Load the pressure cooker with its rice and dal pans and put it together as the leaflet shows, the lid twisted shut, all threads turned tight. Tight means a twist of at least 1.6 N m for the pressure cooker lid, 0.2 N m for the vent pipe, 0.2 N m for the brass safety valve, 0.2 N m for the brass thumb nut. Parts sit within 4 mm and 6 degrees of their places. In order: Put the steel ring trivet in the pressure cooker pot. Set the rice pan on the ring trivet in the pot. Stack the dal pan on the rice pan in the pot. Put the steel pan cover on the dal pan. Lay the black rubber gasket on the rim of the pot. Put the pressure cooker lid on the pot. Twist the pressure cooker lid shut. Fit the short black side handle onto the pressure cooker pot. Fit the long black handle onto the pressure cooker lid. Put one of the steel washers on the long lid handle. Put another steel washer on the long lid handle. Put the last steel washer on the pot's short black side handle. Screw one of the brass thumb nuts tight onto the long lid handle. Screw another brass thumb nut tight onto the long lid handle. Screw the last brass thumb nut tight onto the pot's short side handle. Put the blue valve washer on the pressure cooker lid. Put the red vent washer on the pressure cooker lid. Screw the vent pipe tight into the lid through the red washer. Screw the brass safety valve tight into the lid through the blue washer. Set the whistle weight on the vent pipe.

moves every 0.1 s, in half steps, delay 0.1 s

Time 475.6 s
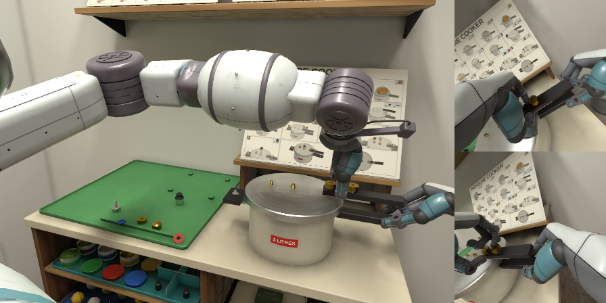C519 R589588396422557526532500595011t523536654i523580654m509555578e582576252 L564574403502600505467505406013t523465633i526418635m509445593e445519412

L550502476
L540500502i501505499
L524500537i500505499
L493500543i500501500
L467500523i500499500
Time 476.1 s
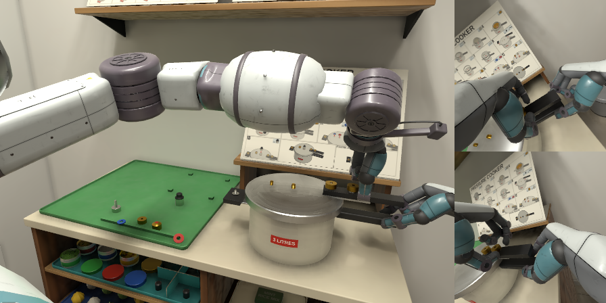C519 R589588396422557526532500595011t524536654i523580654m509555578e582575252 L574574405501600504467504406012t524465633i526420635m509445593e452521407

L469498506
Lt497498499
hold
Lt497497498
L496500507
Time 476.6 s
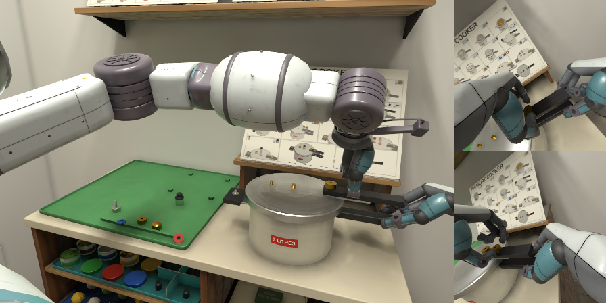C519 R589588396422557527532500595011t524536654i523580654m509555578e582575252 L570574405502600504467505406015t526467634i526418635m509445593e449521410

L482500517t497496498e480490511
Rt505530489 L466500521
L462498498
L474500466t499496499
L508500459t501500501
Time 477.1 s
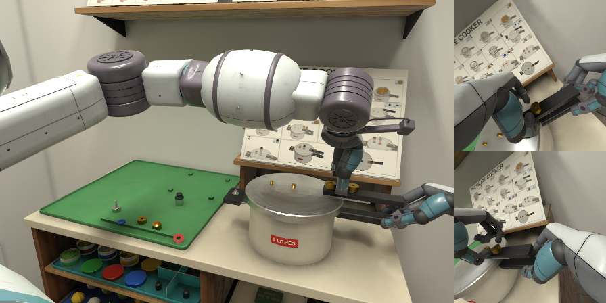C519 R589588396422557526532500595011t523536654i523580654m509555578e582575252 L564574406502600504467505406012t523464632i526418635m509445593e444519413

L535500476t502502501
L549502481e543498466
L548502477i501504499
L540500502i501506499
L524498537
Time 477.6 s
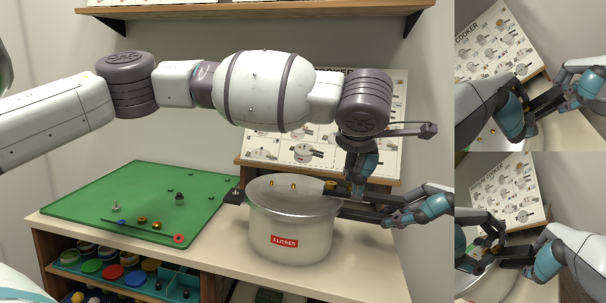C519 R589588396422557526532500595011t524536653i523579654m509555578e582576252 L572574400501600504467504406014t524465633i526417635m509445593e453520406

L493500543i500501500
L465500524i500499500
L453500517e457492532
L452500521t497498500e454488531
L460500498t496498499
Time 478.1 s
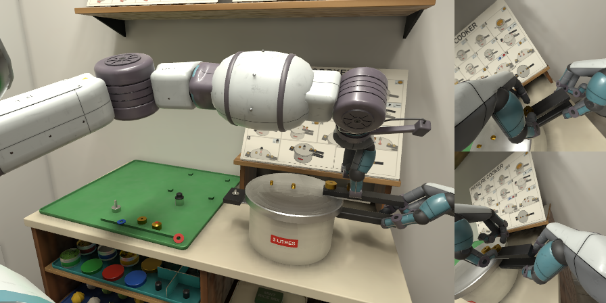C519 R589588396422557527532500595011t524536653i523580654m509555578e582576252 L568574406502600504467505406015t527467634i526419635m509445593e446519411

L474502466t497497499
L508500459t500499500
L535500476t501500500
L549500481
L548502477e543500466
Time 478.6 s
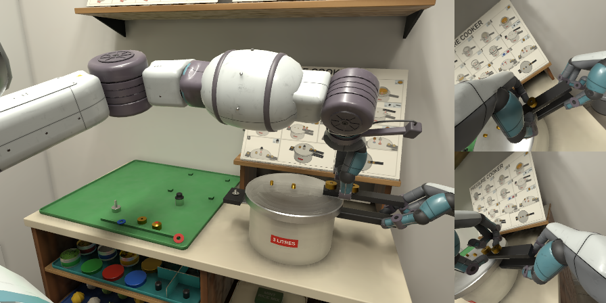C519 R589588396422557526532500595011t523536653i523579654m509555578e582576252 L567574402502600504468505405015t524465633i525414636m509445593e449520409

L540502502i501505498e531500475
L524498537i500505499
L493500543i500501500
L465500524
L453500517i500499500
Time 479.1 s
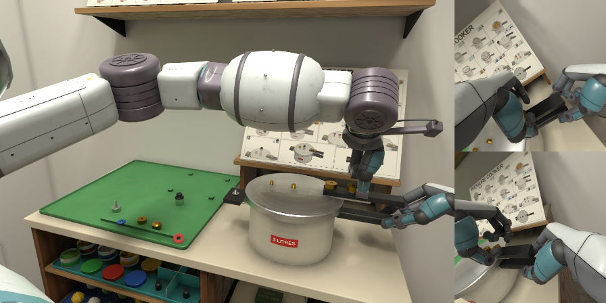C519 R589588396422557527532500595011t524536653i523579654m509555578e582575252 L573574405501600504467504406013t525466633i526419635m509445593e452521407

L452500521e458490530
L460502498t497497499
L474500466t498497499
L506500459t499499500
L535498476
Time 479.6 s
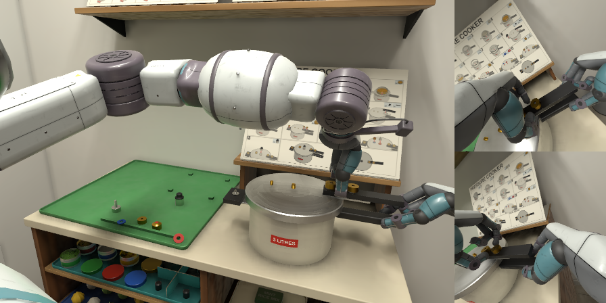C519 R589588396422557527532500595011t524536653i523580654m509555578e582576252 L563574403502600504467505406012t524465633i526419635m509445593e445519412

L549500481t500501500
L550502476t501501500e543502466
L540502502i501505499e531500475
L524498537i501505499
L493500543i500501500
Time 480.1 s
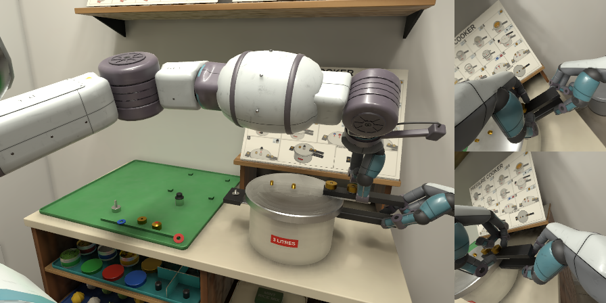C519 R589588396422557527532500595011t524536653i523580654m509555578e582576252 L574574402501600504467504406013t524466633i526418635m509445593e453520406

L465502524
L451500517
L452500521t496498500i500499500e458490530
L458500499t495497499
L472500466t496497499
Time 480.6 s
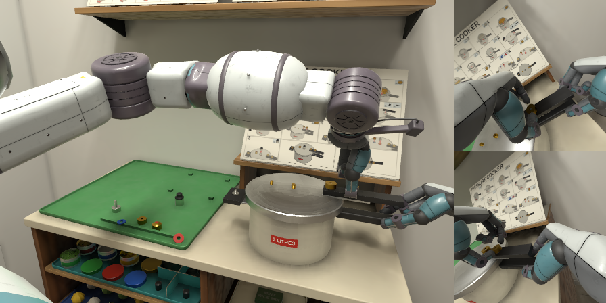C519 R589588396422557527532500595011t524536653i523579654m509555578e582576252 L565574408502600505467505406014t525467634i526419635m509445593e444519413

L505500457t500499499
L537500476t501500500
L549500483
L552500478e546498463
L542500501i501505498
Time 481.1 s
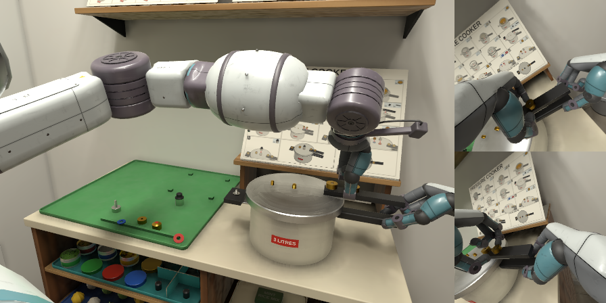C519 R590588396422557526532500595011t524535653i523579654m509555578e582576252 L570574401502600504468504405015t524465633i525413637m509445593e451520407

L526498534i500505499e515516494
L492500541i500501500e488520518
L467502523
L467500507i500499500
hold
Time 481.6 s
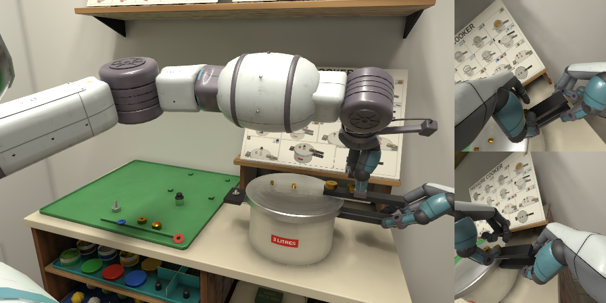C519 R589588396422557526532500595011t524536653i523579654m509555578e582575252 L571574405501600504467504406013t529466634i526419635m509445593e449522410

Lt495498499
Lt496498499
Rt503531489 L495500505t496497498
L481500515t496497498
L466500521t496496498
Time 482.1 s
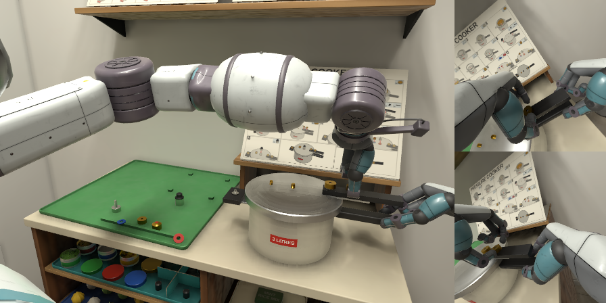C519 R589588396422557527532500595011t524536653i523579654m509555578e582575252 L570574406501600504467504406015t525467634i526418635m509445593e449522410

L462500498
L472500466t499497499e491490505
L507500457t502501501
L534498479501498502500t503501501
L535502501499486502500t502501501
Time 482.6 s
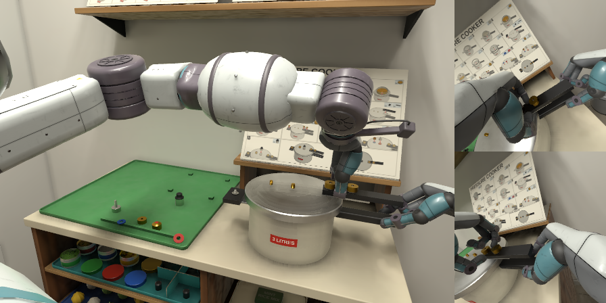C519 R589588396422557527532500595011t523536653i523579654m509555578e582575252 L565574403502600505468505405013t522464633i525416636m509445593e447521411

L522502506500476500500
L510502506500468500500i500503499
L501500504502466499500i500502499
L499502498502466499500i500501500e532498471
L499502498502468499500
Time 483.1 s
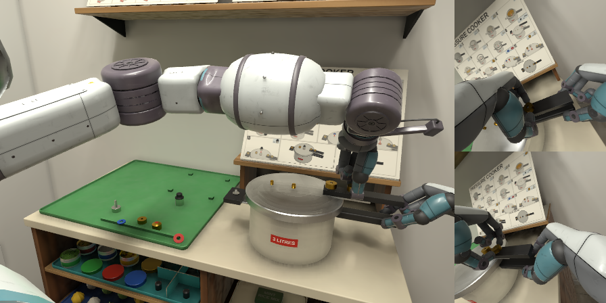C519 R589588396422557527532500595011t523536653i523579654m509555578e582575252 L568575404501600504491504400013t524465633i526419635m509445593e456523404

L501500498501468502500
L500500500501468502500
L500500500500480500500
L500502500500492500500
hold
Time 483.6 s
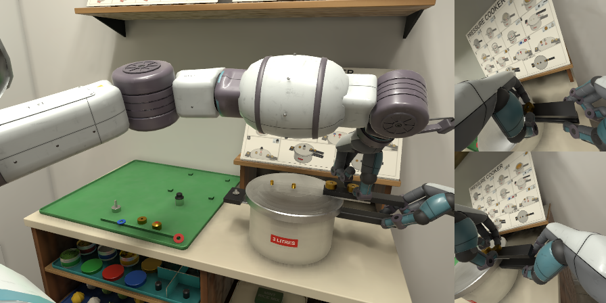C519 R589588396422557527532500595011t523536653i523579654m509555578e582575252 L569575403500600504515504401012t524465633i526419635m509445593e461524399

hold
L502500499502500501500t500499500i500502500
L504498499502498501500t500496500i500505500
Li500501500
L501500498t500497500i500499500
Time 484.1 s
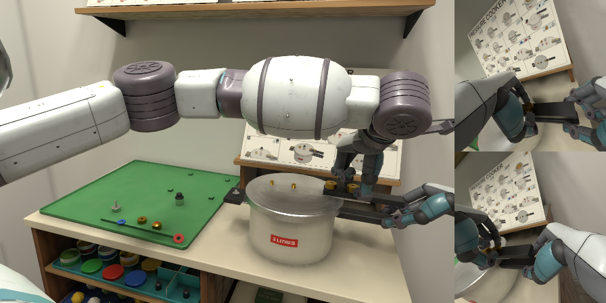C519 R589588396422557527532500595011t523536653i523579654m509555578e582575252 L569575403499600505516505401010t524463633i526420636m509445593e462524398

Lt501499499i501504498
Lt501493496i502512495m500500497
Lt502487493i503519491m500501496
Lt502485493i504519491m500500496
L499498498500502500500t502485493m500500496
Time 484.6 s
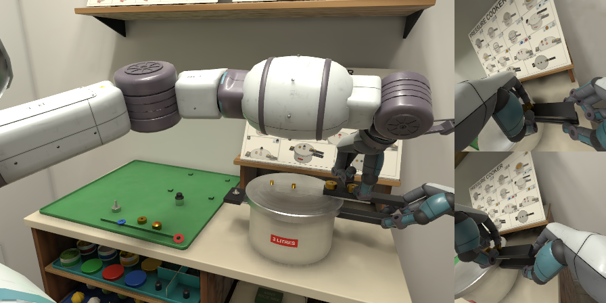C519 R589588396422557527532500595011t523536653i523579654m509555578e582575252 L569575403499600505516505401006t524460632i526422635m509446589e462524398

L499498498500510500500m500500496
L500498500500518500500m500500496e481492515
L501498502500524500500m500500496
L501498502500526500500
L500500500499524498500m500500496
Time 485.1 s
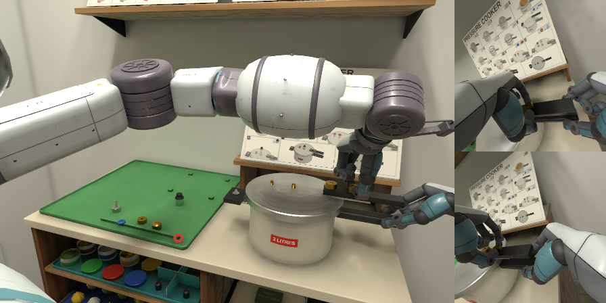C519 R589588396422557527532500595011t523536653i523579654m509555578e582575252 L569575404499600505503505400005t525460632i529423635m509446583e458523402

L500500500498524499500e477494521
L500498500498524501500
L500498500500526500500m500499498
L502498499500526500500
L500500500500524500500
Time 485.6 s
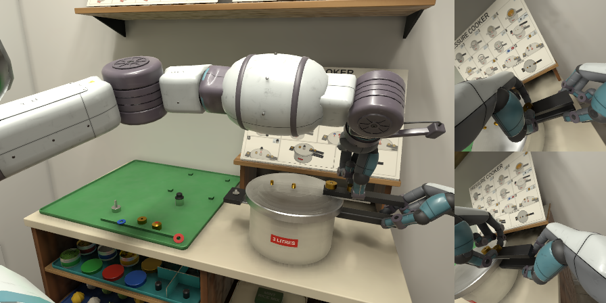C519 R589588396422557527532500595011t523536653i523579654m509555578e582576252 L569575404500600505482505402005t526460632i529423635m509445579e452522407

L500500500498518501500
L500500500498512499500
L500500500499510498500
L500500500500510500500
L500500500500510500500
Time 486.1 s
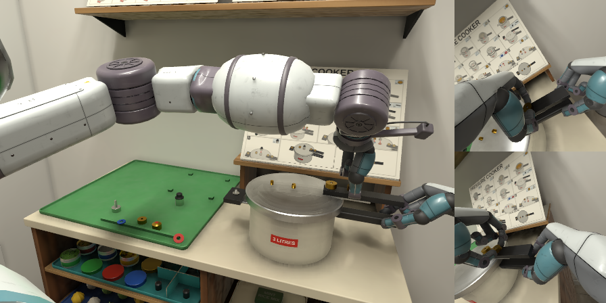C519 R589588396422557527532500595011t523536653i523579654m509555578e582576252 L569575404501600505469505405006t527460632i528423635m509445578e449523410

L500500500500508500500
L500500500500510500500
L502500499500510500500e493494504
L502500499500510500500
L500500500500510500500
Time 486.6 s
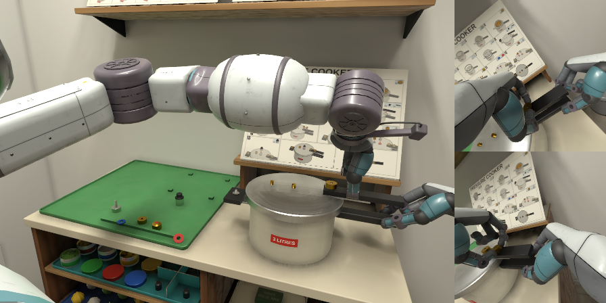C519 R589588396422557527532500595011t523536653i523579654m509555578e582576252 L569575404501600505463505407006t527460632i528423635m509445578e448522411

L500500500498510501500
L500500500498508501500
L500500500500508500500
L502500499500510500500
L502500499500510500500
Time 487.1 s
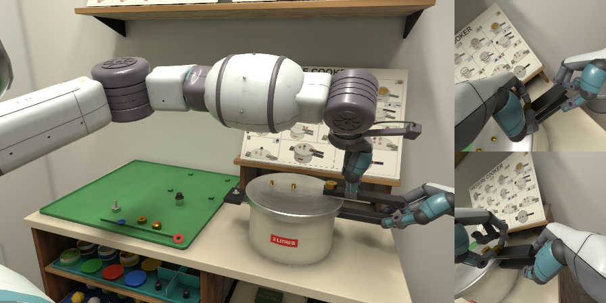C519 R589588396422557527532500595011t523536653i523579654m509555578e582576252 L569575404502600505456505410006t527460632i528423635m509445578e446523412

R500500500 L500500500500498500500
hold
L500500500
hold
hold
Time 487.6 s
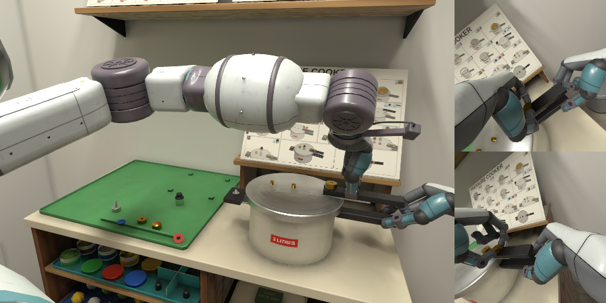C519 R589588396422557527532500595011t523536653i523579654m509555578e582576252 L569575404502600505457505410006t527460632i528423635m509445578e446523412

L500500500500512500500
L500500500500520500500
L500500500500526500500
L500500500500524500500
L498500501500516500500
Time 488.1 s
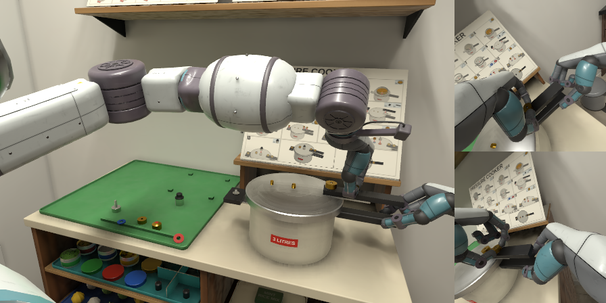C519 R589588396422557527532500595011t523536653i523580654m509555578e582576252 L570575404502600505444505418005t527459632i529424635m509445578e443524415

L497500503t498485494i501518491
hold
hold
hold
L498500501500500500500
hold
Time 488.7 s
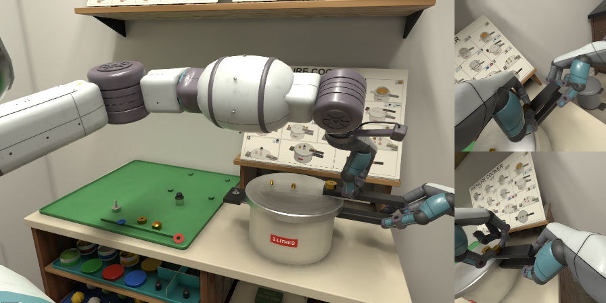C519 R589588396422557527532500595011t524536653i523579654m509555578e582576252 L570575404502600505441505419004t525459632i527425635m509445578e443524415

hold
hold
L498500501500500500500
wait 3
L500500500
hold
hold
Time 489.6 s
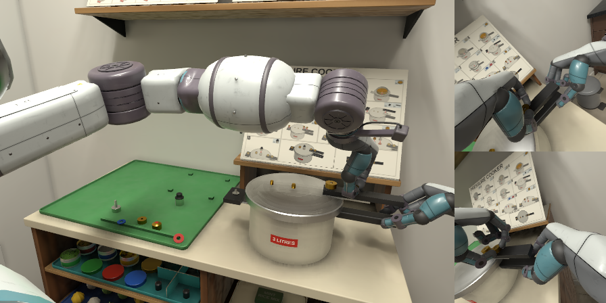C519 R589588396422557527532500595011t524536653i523580654m509555578e582576252 L570575403502600505441505420004t524459632i527425635m509445578e443525415

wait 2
Lt501491497i502509496
Lt500499500i500501500
Lt500501500i500499500
hold
Lt500501499i500500499
hold
Lt500504500i499496500
Lt500507501i499493500m500501506
Li499492501m500501507
Lt500502501i499494501m500499509
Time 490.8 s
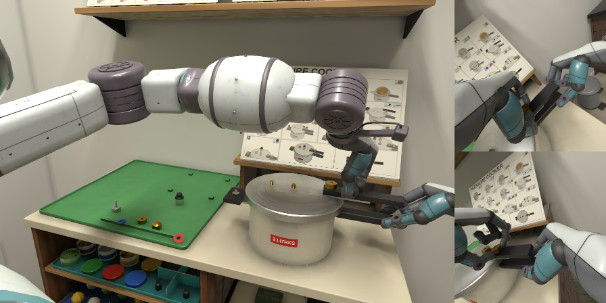C519 R589588396422557527532500595011t524536653i523580654m509555578e582576252 L570575403502600505441505420014t524466632i526418634m509445582e443524415

Lm500500508
Li500501500m500500507
hold
Li500502500
hold
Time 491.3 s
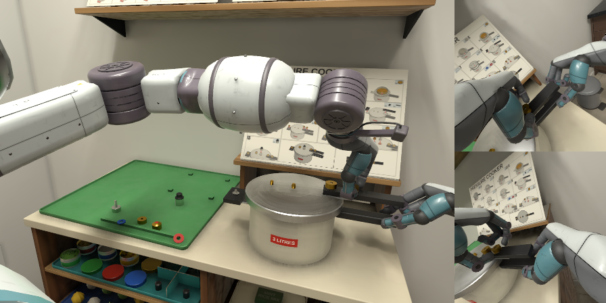C519 R589588396422557527532500595011t524536653i523580654m509555578e582576252 L570575403502600505441505420016t524467633i525416635m509445593e443524415

hold
L495498503499484498500
L491498506499470498500
L493500504500464500500
L498500501500462500500
L499500498500462500500e537488469
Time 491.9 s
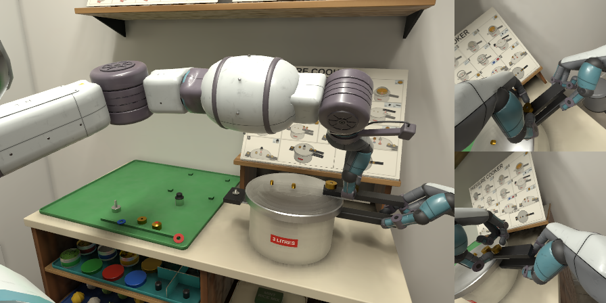C519 R589588396422557527532500595011t524536653i523580654m509555578e582576252 L569575404502600505458505409015t524467633i525416635m509445593e447524412

L501500498501464502500
L499498498502464501500
L499500498502464499500
L501500498502464499500
L502500499501464502500
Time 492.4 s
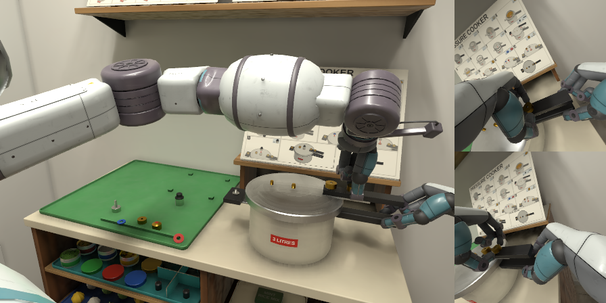C519 R589588396422557527532500595011t524536653i523580654m509555578e582575252 L569575404501600505490505401015t524467633i525416635m509445593e456523405

L501502498501464502500e534502466
L501500498502466499500
L500500500502478499500
L500500500
hold
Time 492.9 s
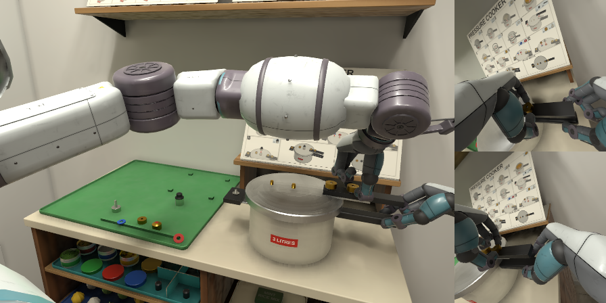C519 R589588396422557527532500595011t524536653i523580654m509555578e582576252 L569575403500600505515505401015t524467633i525417635m509445593e462524399

hold
L500500500500498500500t500498500i500504500
L500500500498498501500t500496500i500505500
Li500505500
Lt500497500i500500499
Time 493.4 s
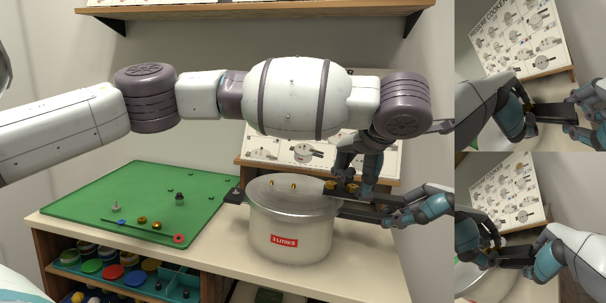C519 R589588396422557527532500595011t524536653i523580654m509555578e582576252 L569575403499600505517505402012t524465633i526419635m509445593e462524399

Li500499499
Lt500500499i500504499
Lt501494497i502511496m500500497
Lt502487494i503517493m500501496
L502498499t502485493i503517491m500500496
L502498499500510500500t501484493i503518492m500500496
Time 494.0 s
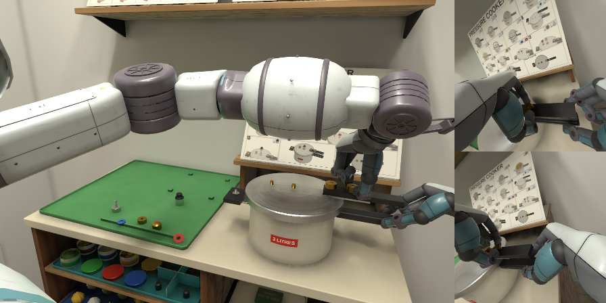C519 R589588396422557527532500595011t524536653i523579654m509555578e582575252 L569575404499600504517504402007t525461632i526423635m509446589e462525399

L500498500500520500500t501484493m500500496
L500498500500524500500m500500496
L500498500500524500500m500500496
L500500500500526500500e477492521
L500500500500524500500m500500496
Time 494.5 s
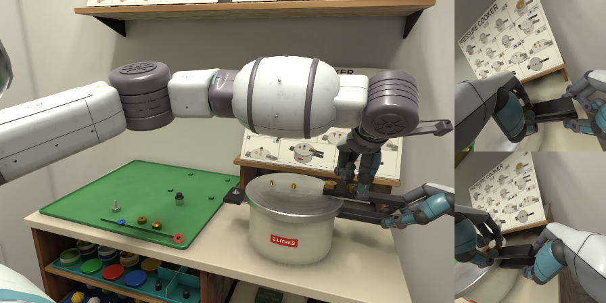C519 R589588396422557527532500595011t524536653i523579654m509555578e582576252 L569575404499600505500505400007t525461632i526423635m509445583e458524402

L500500500500518500500
L498500501498512501500
L498500501498510501500m500499498
L498500501500508500500
L498500501499508498500
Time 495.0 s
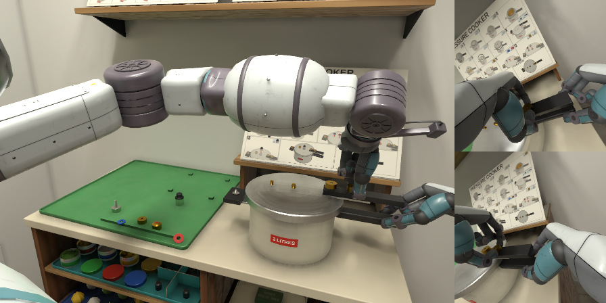C519 R589588396422557527532500595011t524536653i523580654m509555578e582575252 L569575404500600505486505401007t526461632i526424635m509445578e454523406

L498500501498510499500
L499500502498516501500
L499500502500520500500
L499500502500524500500
L499500502500524500500e474498519
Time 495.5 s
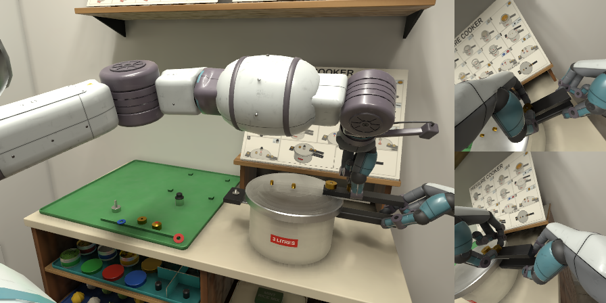C519 R589588396422557527532500595011t524536653i523580654m509555578e582575252 L569575404500600505472505404006t527461632i526424635m509444578e451524409

L499500502498524499500
L499500502498524499500
L499500502498526501500
L499500502500526500500
L500500500500526500500e477500516
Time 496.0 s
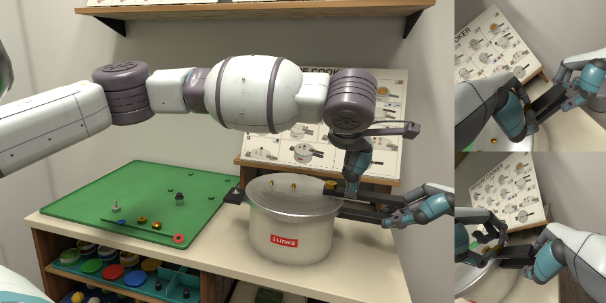C519 R589588396422557527532500595011t524536653i523580654m509555578e582576252 L569575404501600505452505412006t527461632i526424635m509444578e445525413

L500500500498524499500
L500500500498518499500
L500500500500498500500t496485493i503517490
hold
hold
